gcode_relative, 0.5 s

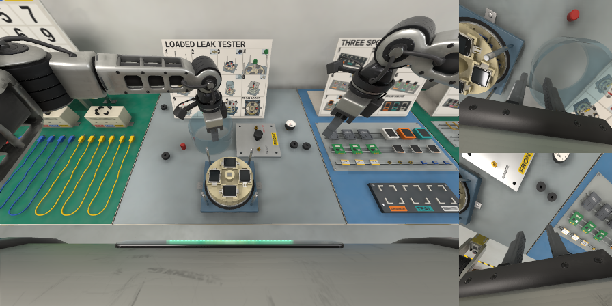R 399 -290 198, 0 0 -100, 71 -71 0, 40. L 443 53 118, 0 0 -100, 97 26 0, 30. Base. Head 0 58. Camera 109 0 527, 53 0 -85, 0 -100 0

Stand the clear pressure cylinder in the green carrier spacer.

T2 G91 G1 X-7.6 Y-2.4 Z-18.8 A0.5 B0.0 C0.0 S29.9
